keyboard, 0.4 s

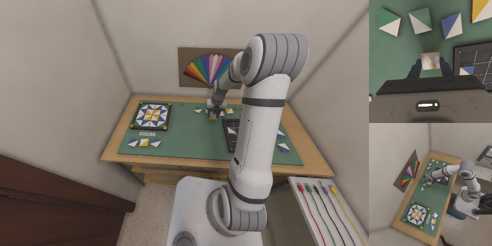R 186 599 536, 0 100 0, 100 0 -9, 47. Base. Camera 672, 0 78 62, 100 0 0

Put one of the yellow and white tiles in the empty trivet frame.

> d84 s43 q2 x10
